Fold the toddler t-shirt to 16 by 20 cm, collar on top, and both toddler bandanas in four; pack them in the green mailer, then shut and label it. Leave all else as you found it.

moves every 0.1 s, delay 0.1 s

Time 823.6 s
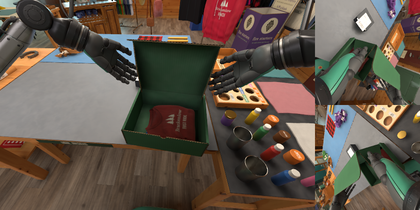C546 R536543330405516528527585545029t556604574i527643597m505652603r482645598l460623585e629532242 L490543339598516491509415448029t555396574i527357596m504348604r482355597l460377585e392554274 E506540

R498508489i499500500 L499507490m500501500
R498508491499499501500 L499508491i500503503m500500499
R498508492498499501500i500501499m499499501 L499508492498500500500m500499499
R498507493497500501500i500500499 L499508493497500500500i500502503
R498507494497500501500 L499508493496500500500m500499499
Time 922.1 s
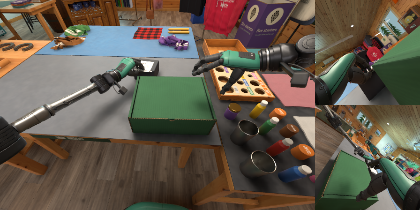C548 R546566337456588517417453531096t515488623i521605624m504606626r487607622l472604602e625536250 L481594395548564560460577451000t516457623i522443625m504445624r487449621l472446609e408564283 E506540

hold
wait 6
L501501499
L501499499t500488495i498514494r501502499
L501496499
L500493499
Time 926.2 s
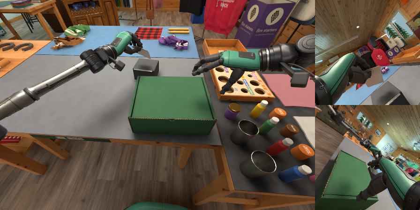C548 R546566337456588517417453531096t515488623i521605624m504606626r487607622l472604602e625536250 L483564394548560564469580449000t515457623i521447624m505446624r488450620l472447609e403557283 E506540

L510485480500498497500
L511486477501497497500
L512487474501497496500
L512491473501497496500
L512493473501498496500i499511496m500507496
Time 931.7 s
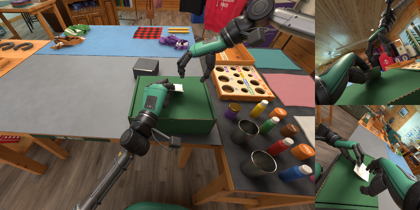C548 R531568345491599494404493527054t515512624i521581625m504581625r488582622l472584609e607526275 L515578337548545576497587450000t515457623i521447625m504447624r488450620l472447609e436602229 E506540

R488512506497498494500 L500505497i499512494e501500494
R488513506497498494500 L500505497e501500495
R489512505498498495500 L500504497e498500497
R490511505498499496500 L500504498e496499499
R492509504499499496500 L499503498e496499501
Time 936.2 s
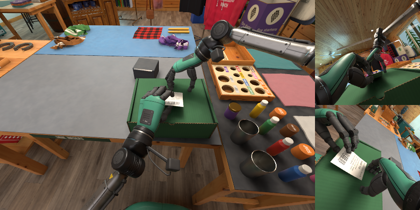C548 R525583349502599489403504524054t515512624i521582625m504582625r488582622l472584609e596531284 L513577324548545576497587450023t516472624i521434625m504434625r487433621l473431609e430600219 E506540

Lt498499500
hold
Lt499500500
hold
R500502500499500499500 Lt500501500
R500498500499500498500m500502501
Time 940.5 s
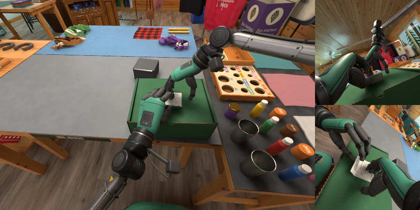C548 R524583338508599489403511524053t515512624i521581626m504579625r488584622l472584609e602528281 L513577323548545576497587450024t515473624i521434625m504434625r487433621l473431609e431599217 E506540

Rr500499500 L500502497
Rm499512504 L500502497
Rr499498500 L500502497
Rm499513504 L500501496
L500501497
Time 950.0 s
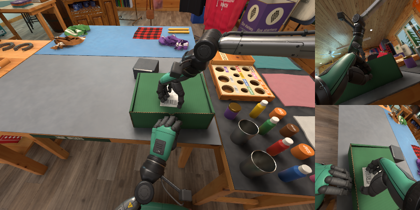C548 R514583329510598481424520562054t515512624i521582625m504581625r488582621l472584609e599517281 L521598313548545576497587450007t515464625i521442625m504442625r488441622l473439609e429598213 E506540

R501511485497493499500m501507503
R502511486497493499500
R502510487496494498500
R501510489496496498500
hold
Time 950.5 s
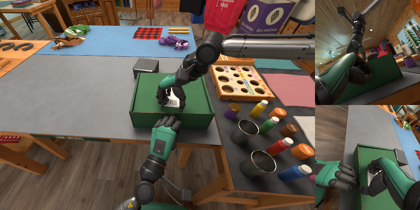C548 R514583326511598482419519556054t515512624i521582625m504581625r488582621l472584609e601518280 L521598313548545576497587450007t515464625i521442625m504442625r488441622l473439609e429598213 E506540

hold
Rm502507502
hold
R502505496
R502497497
R502490499
R501487501
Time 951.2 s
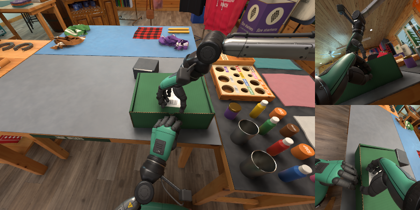C548 R515582324512597480419521554057t515512624i521582625m505587627r488582621l472584609e601518279 L521598313548545576497587450007t515464625i521442625m504442625r488441622l473439609e429598213 E506540

R502487504499501499500m499497499
R504492508499504500500m499495498
R508497515499507500500m499495498
R511499521499509500500
R513499526500509500500e497499502
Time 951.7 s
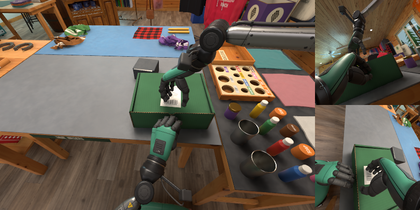C548 R518578330510597478424522561055t515512624i521582625m504582625r488582621l472584609e601517280 L521598313548545576497587450007t515464625i521442625m504442625r488441622l473439609e429598213 E506540

R513499529500509500500m500499500e494498504
R513499529500509500500
R511499527500509500500
R509501524501508500500
R506503519501506499500
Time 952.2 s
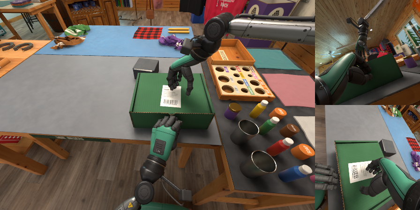C548 R524578344507597476434522572055t515512624i521582625m504581625r488582621l472584609e598517281 L521598313548545576497587450007t515464625i521442625m504442625r488441622l473439609e429598213 E506540

R503505513501505499500
R502508508500504500500
R501511505
R500513502
R500511500
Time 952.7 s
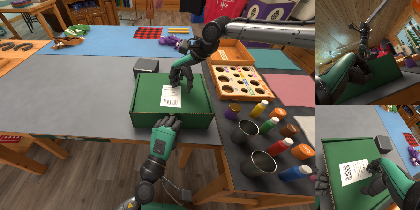C548 R524582348505597476438522575054t515512624i521582625m504580625r488582621l472584609e597519283 L521598313548545576497587450007t515464625i521442625m504442625r488441622l473439609e429598213 E506540

R500509499
R501510497
R501510495m499503501e500499500
R501510492498499499500m500503502
R501510489i501500500m500504502
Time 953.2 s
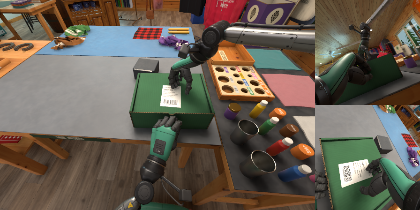C548 R524583348505598479437520576054t515512624i520582625m504580624r488582621l472584609e597519283 L521598313548545576497587450007t515464625i521442625m504442625r488441622l473439609e429598214 E506540

R500510486497498499500
R500510484497498499500
R500510482497498499500
R500510481m501504503
R500510481496498499500r500500501
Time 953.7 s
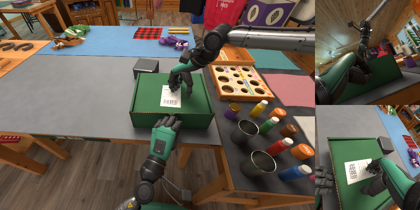C548 R524583342505598480436519574054t515512624i521581625m504580624r488582621l472584609e601518280 L521598313548545576497587450007t515464625i521442625m504442625r488441622l473439609e429598214 E506540

R500509482m501505503
R500510482496498498500
R500510483496497498500m501505503
R500510484496496499500
R501510485496495499500
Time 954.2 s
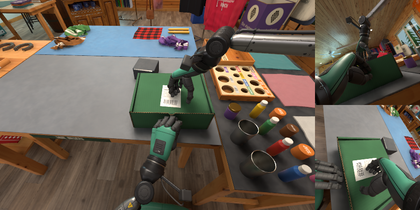C548 R523583336506598480433519572054t515512624i521581625m504581625r488582622l472584609e603518278 L521598313548545576497587450007t515464625i521442625m504442625r488441622l473439609e429598214 E506540

R501510485497494499500m501505503
R501510485496494499500
R501510486496494499500e500501500
R501510486496494499500m501505504
R501510485496494499500
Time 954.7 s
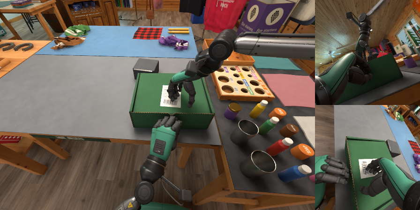C548 R523584331508598481426519565054t515512624i521581625m504580625r488582622l472584609e605518277 L521598313548545576497587450007t515464625i521442625m504442625r488441622l473439609e429598214 E506540

R502510485496494499500
R502510486496494498500m502507503
R502511486496493498500
R502511486496494498500
R502511486496494499500
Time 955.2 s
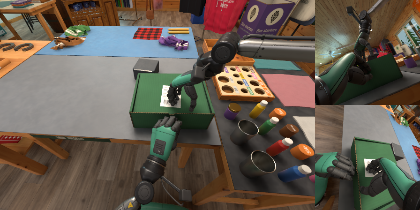C548 R524584326510598482421519558054t515512624i521581625m504581626r488582622l472584609e607519275 L521598313548545576497587450007t515464625i521442625m504442625r488441622l473439609e429598214 E506540

R502511487496495499500
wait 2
R501511495496499498500
hold
R501509495m501506502
R502503495 L499500499
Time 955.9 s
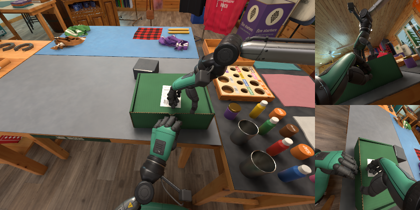C548 R524584325511598482419519555054t515512624i521581625m504581626r488582622l472584609e608519274 L521598313548545576497587450007t515464625i521442625m504442625r488441622l473439609e429598214 E506540

R502494495 L497499497
R501484497 L496498494
R500476499m501502500e497488500 L496497493
R500474500m499496498 L496497494
R500479501m499495498 L496498495
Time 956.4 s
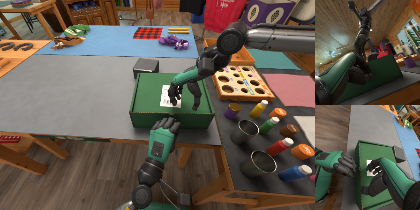C548 R525574323512597479419522554056t515512624i521581625m505584626r488582622l472584609e608515273 L519597310548545576497587450007t515464625i521442625m504442625r488441622l473439609e427597211 E506540

R500487501
hold
Rm500499500
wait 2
R507493500t500495500i500506500m500505500r500506499l500506500 L500499499t500505500i500495500m500495500r500496500l500495500
R515484500t500489500i500511500m500511500r500511499l500510498 L499499498t500511500i500489500m500490500r500490500l500491500
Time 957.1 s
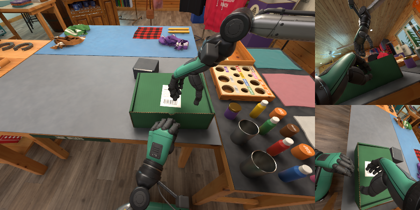C548 R525571324512597479419522554056t515511624i521582625m504583626r488583622l472586610e608514273 L518597310548545576497587450009t515465625i521441625m504440625r488440622l473438609e426596211 E506540

R522477500t500484500i500516500m500516500r500516500l500512496 L499498498t500515500i500485500m500485500r500487500l500489500
R525476499t500483500i500517500m500517500r500517500l500512495 L498498498t500518500i500483500m500484500r500485500l500487500
R526478499502502500500t500486499i500513499m500514500r500510500 L498498498t500518500i500483500m500483500r500483500l500481500
R526482499504505501500r500508500l500508496 L498498497t500518500i500482500m500482500r500482500l500483499
R526486497507509503500l500504498e520498471 L498498497t500518500i500482500m500482500r500482500l500485497
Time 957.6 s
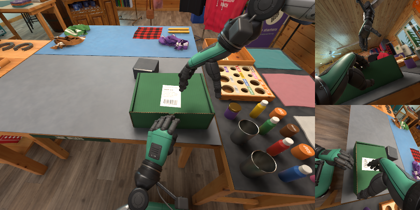C548 R537561323511598482420520557096t515489623i522605624m504605626r488604622l472602603e615514264 L517596309548545576497587450060t515491625i521415626m504415626r488416622l472413609e425596210 E506540

R525487496509512504500r500503500e523502466 L498498497t500518500i500483500m500482500r500484499l500488496
R522489495510513505500e520505467 L498498497t500516498i500488499m500484499r500486499l500488495
R519493496510513504500 L498498497i500492498l500490495
R515496498509511504500 Lm500496500r500494500
R511498498507508503500 L499499499m500499500r500496500
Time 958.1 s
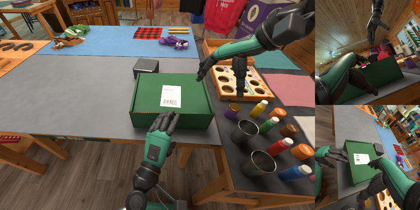C548 R547556322502600496432504573096t515488623i522605624m504606626r487607622l472604602e625516249 L516595308548545576497587450096t515511623i521399626m504394625r487396621l472397603e424595209 E506540

R506499499
R502500500501502500500
R500500500
hold
hold
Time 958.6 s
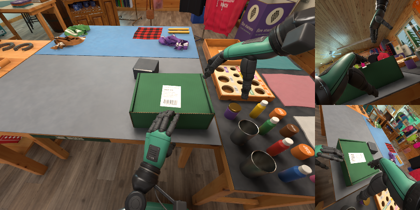C548 R549556322500600500437500577096t515488623i522605624m504606626r487607622l472604602e626517246 L516595307548545576497587450096t515512623i521399626m504394625r487393621l472395602e424595209 E506540

B496500500
B484500500
B468500500
B454500500
B445500501
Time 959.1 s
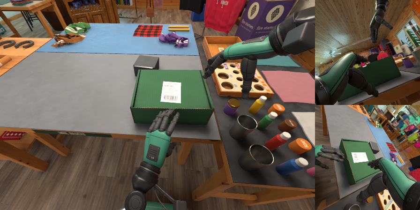C548 R549556322500600500437500577096t515488623i522605624m504606626r487607622l472604602e626517248 L516595307548545575497587450096t515512623i521399626m504394625r487393621l472395602e424595211 E506540

L499498496 B442500501
B446500501
B457500500
B472500500
hold
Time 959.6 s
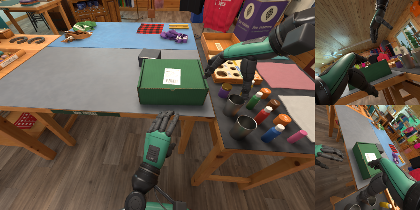C548 R549556322500600501437499577096t515488623i522605624m504606626r487607622l472604602e626517247 L516595308548545576497587451096t515512623i521399626m504394625r487393621l472395602e424595210 E506540

hold
hold
hold
hold
hold
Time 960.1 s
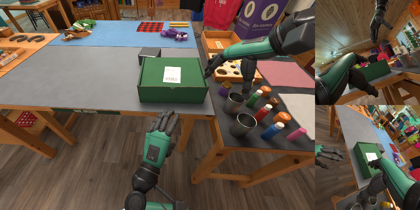C548 R549556322500600500437500577096t515488623i522605624m504606626r487607622l472604602e626517246 L516595307548545576497587450096t515512623i521399626m504394625r487393621l472395602e424595209 E506540

hold
hold
hold
hold
hold
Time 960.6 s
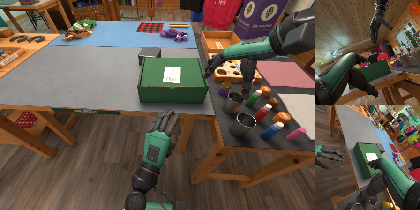C548 R549556322500600500437500577096t515488623i522605624m504606626r487607622l472604602e626517246 L516595307548545576497587450096t515512623i521399626m504394625r487393621l472395602e424595209 E506540

hold
hold
hold
hold
hold
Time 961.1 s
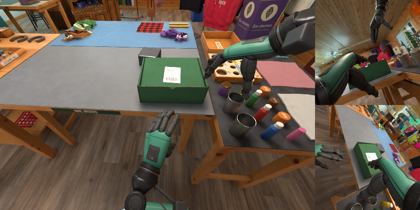C548 R549556322500600500437500577096t515488623i522605624m504606626r487607622l472604602e626517246 L516595307548545576497587450096t515512623i521399626m504394625r487393621l472395602e424595209 E506540

hold
hold
hold
hold
hold
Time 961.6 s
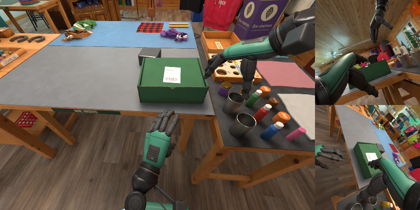C548 R549556322500600500437500577096t515488623i522605624m504606626r487607622l472604602e626517246 L516595307548545576497587450096t515512623i521399626m504394625r487393621l472395602e424595209 E506540

done
